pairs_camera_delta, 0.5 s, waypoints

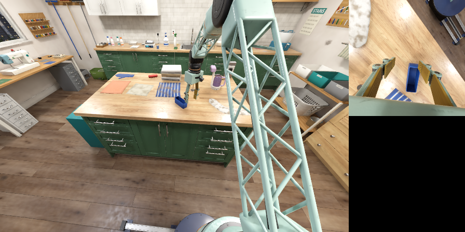R 145 -152 1009, 0 73 68, -81 40 -43, 88. Base. Camera 683, 0 -73 -68

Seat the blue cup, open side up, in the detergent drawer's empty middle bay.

position x=-52 y=-4 z=+4 rotation rx=+0.4 ry=-0.5 rz=-0.9 | base forward=+0 left=+0 turn_left=+0.0
